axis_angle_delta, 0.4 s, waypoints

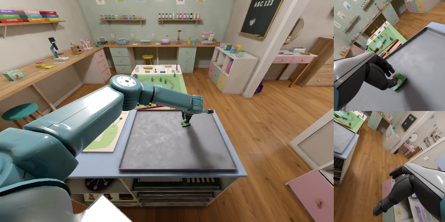R 311 -480 352, 0 0 -100, 100 0 0, 96, tips 15 -12 123, 21 106 124, 4 106 125. L 652 177 46, 0 0 -100, -77 -64 0, 18, tips 15 -31 125, 24 -63 126, 6 -63 126. Base. Head 29 41. Camera 176 42 528, 66 37 -65, 49 -87 0

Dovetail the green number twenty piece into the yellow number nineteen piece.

right position: 0.0 0.0 0.0
left position: 0.0 0.0 -1.4; rotation: -0.41 -0.85 0.34 0.1; gripper: 0.0; thumb: 0.0 -0.8 0.0; index: 0.0 1.0 0.0; middle: 0.0 0.9 0.0
base: 0.0 0.0 0.0
